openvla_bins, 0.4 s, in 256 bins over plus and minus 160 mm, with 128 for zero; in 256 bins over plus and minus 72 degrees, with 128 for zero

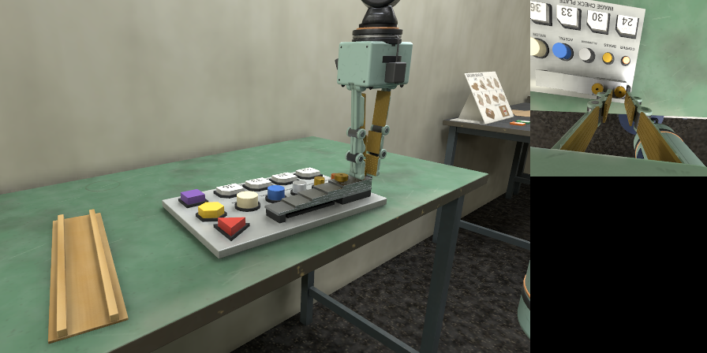R 208 -24 768, 0 95 31, 83 -18 53, 33. Base. Camera 1153, 0 -95 -31

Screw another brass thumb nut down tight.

122 122 145 128 128 128 47 128 128 128
